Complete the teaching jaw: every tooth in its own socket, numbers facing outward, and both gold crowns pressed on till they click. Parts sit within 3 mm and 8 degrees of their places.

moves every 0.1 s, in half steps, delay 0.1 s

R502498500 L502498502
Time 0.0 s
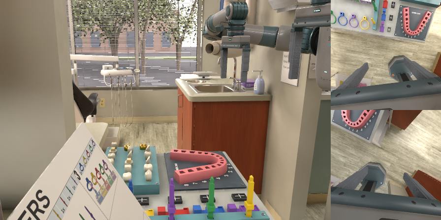C514 R572540537500600500462500593128e565485620 L594524417500600500463500593128e667470376

B501502497
B503507489
B505514478
B508521467
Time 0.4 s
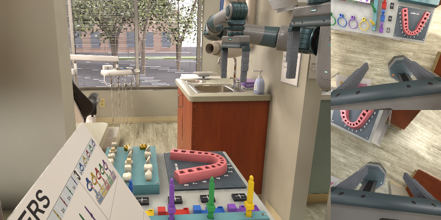C514 R573539538500600500464500593128e566485621 L591524418500600500465500594128e665470375

B511527456
B514532447
B517537439
B519542432
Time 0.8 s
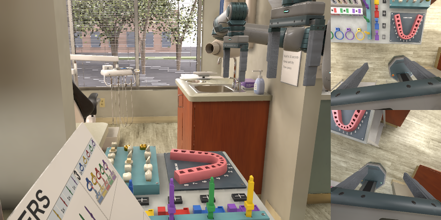C514 R574539542500600500477500597128e578485625 L576524421500600500478500598128e645470370

B520545426
B522547422
R504498500 L504498498 B523548420
B523549419
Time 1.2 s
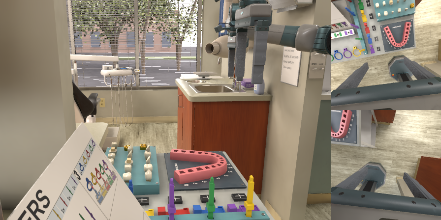C514 R578539549500600500500500600128e599485629 L553524431500600500500500600128e610470365

B522548420
B521546423
B520544427
B518541433
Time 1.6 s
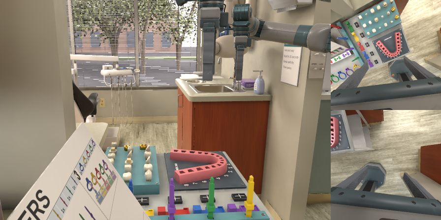C514 R583539556500600500523500597128e622485629 L531525446500600500523500597128e572470369

B516536440
B514531449
B511525459
B508519469
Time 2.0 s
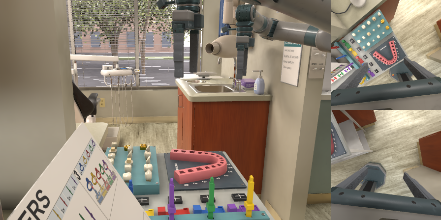C514 R587539559500600500539500592128e640485624 L518525460500600500539500592128e543470378

B505512480
B502506491
hold
hold
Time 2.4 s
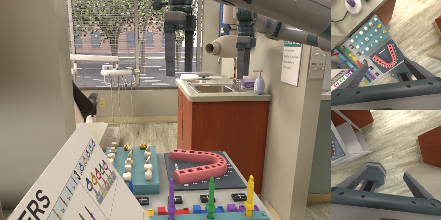C514 R589539560500600500543500590128e646485622 L514525464500600500544500590128e533470382

hold
hold
hold
hold
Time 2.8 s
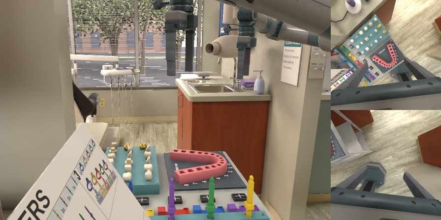C514 R589539561500600500543500590128e646485622 L515524465500600500544500590128e533470382

hold
hold
L493512489500510500460
L479530481500520500460
L462552467500532500460
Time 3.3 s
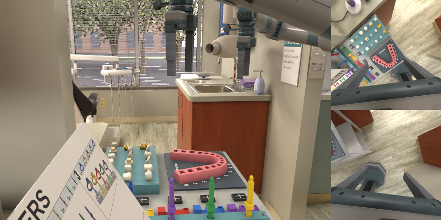C514 R589539561500600500543500590128e646485622 L514525464500600500545500589110e533470382

L453566459500542500460
L445576452500548500460
L443578448500550502475
L443580448502550502500
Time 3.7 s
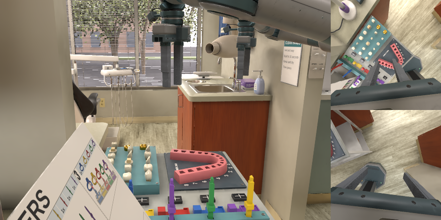C514 R589539561500600500543500590128e646485622 L507535458501600500563500578046e533478378

L443580448502550502500e504542472
L443580450500550502500
L443580450500550502500
L443580450500552502500
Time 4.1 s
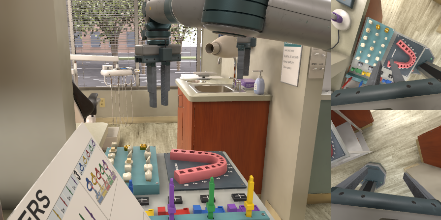C514 R589539560500600500543500590128e646485622 L497549450501600500583499556030e534485373

L441580448500552502500
L441578448500552502500
L445576450500548502500
L455564459500542502500
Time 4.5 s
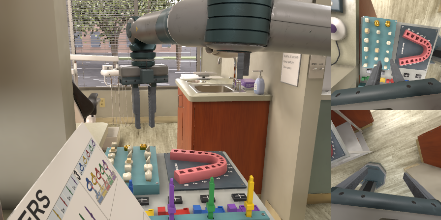C514 R589539560500600500543500590128e646485622 L487562441501600500596499529030e534492370

L466550470500532502500
L479528483
L493512491500508502500
hold
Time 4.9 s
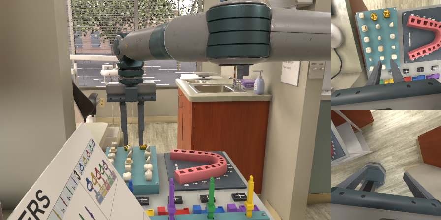C514 R589539560500600500543500590128e646485622 L480572436501600500600499509030e534497370

hold
hold
L502498500500500500500
hold
hold
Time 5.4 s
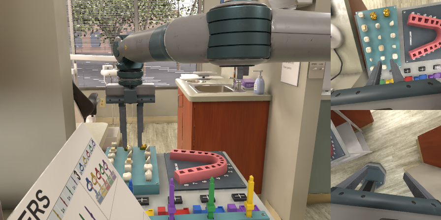C514 R589539560500600500543500590128e646485622 L480572435500600500600500508030e534497369

L468512496500500506500e493500518
L432528491499502512500
L403548487499502516500
L401562487499502516500
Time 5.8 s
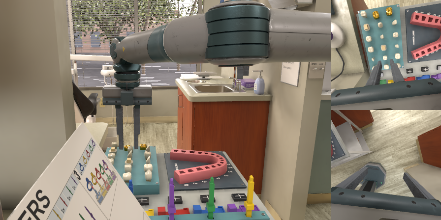C514 R589539560500600500543500590128e646486622 L475574435498600500600502508030e533497371

L429572489499502514500
L462570493
L488558497
L500542500
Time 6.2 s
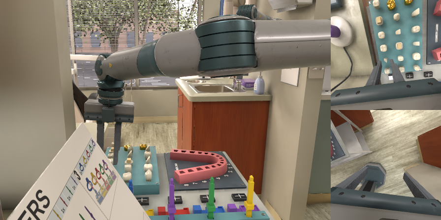C514 R589540560500600500543500590128e646486622 L462586433491600500599509507030e531503377

L502522500
L504510500
hold
hold
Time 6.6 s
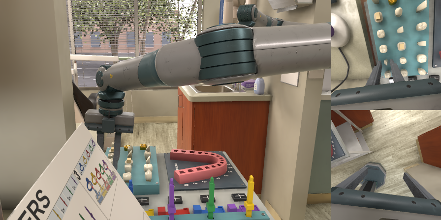C514 R589539560500600500543500590128e646485622 L461591433490599500599510507030e531506377

hold
hold
hold
L504494500
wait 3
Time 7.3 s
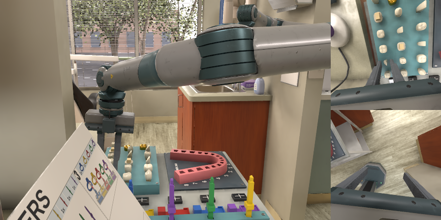C514 R589539560500600500543500590128e646486622 L462591433490599500599510507030e531506377

hold
L502498500
L502500500
hold
L502500500500500500480
hold
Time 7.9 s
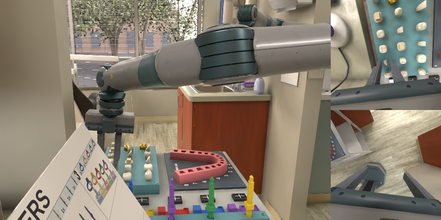C514 R589539560500600500543500590128e646486622 L462591433490599500599510507024e531506377

hold
L502498500500500500495
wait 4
L502484500500500500509
L504468500e498482504
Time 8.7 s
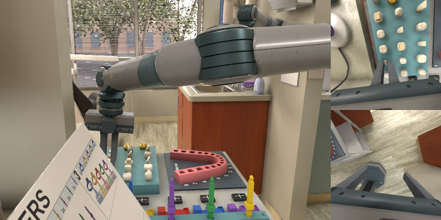C514 R589539560500600500543500590128e646486622 L462591433490599500599510507013e531506377

L504448502
L508436503
L522436504500502500500
L537444509500504500500
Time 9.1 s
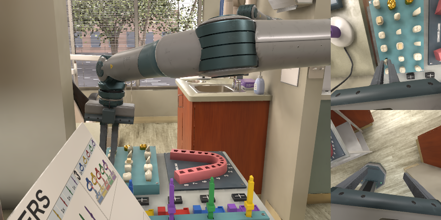C514 R589539560500600500543500590128e646485622 L462584433490599500599510506013e531502376

L567462515
L591476522500506498500
L616488528500506498500e517490463
L628492533500506498500e516492467
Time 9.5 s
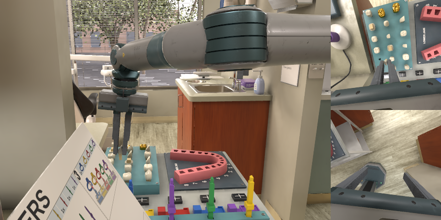C514 R589539560500600500543500590128e646485622 L473578436489599500599511504014e533499371

L636496534500506498500e516492469
L640498536500506498500
L640500534500506498500
L640498536
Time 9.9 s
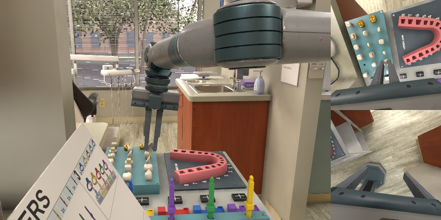C514 R589540560500600500543500590128e646485622 L495577442489599500599511500014e536498365

L640498534500506498500
L640498534
L642500536500506496500e491498517
L640500536500506496500
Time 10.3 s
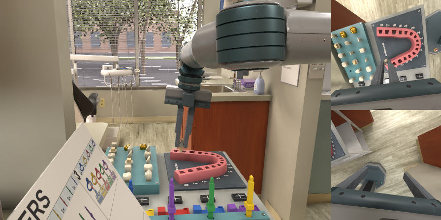C514 R589539560500600500543500590128e646485622 L518577447489599501599512498014e537498363

L634500533
L626500531498506498500
L606508525498506498500
L585520520500506498504
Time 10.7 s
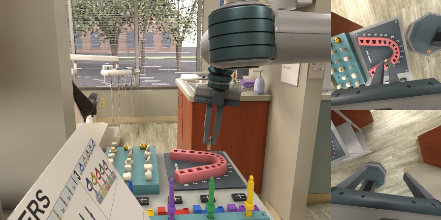C514 R589539560500600500543500590128e646486622 L539577453489599501599511494014e535498368

L555534512500504498500
L534544506
L518540503
L508532501500502500500
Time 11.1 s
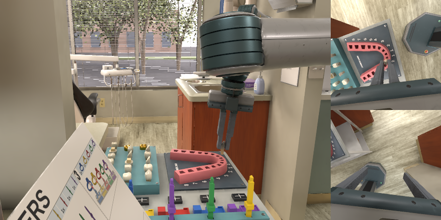C514 R589539561500600500543500590128e646486622 L548583455490600501599510492013e532502373

L504518500
hold
hold
hold
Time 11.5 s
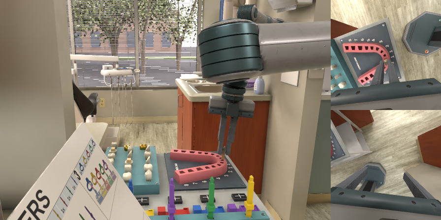C514 R589539560500600500543500590128e646486622 L549586455490599501599510491013e532505374

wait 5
L500500500
L498500500
L498504500
L498506500
L500510500
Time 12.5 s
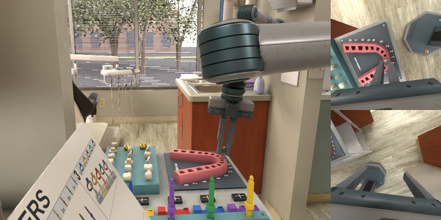C514 R589539561500600500543500590128e646486622 L548587455490599501599510491013e532505374

L502512500
L504514498
L502514498
L502514498
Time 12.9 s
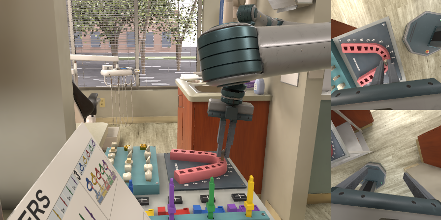C514 R589539561500600500543500590128e646486622 L548589455490600501599510491013e532506374

L502512500
L502512500
L502508500e498498504
hold
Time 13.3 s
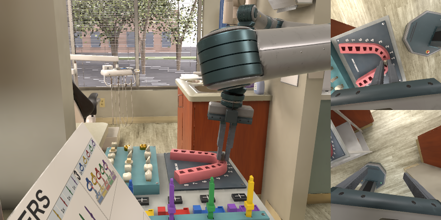C514 R589539560500600500543500590128e646486622 L548591455490600501599510491013e532508374

hold
hold
hold
L502500500500500500516
hold
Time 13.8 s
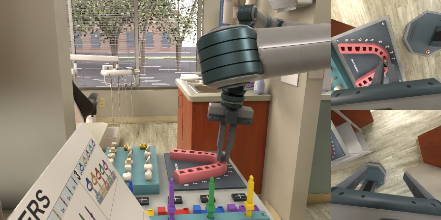C514 R589539560500600500543500590128e646485622 L548592455490599501599510491013e532507375

hold
L502498498
L502492498
L502480498
L498466500
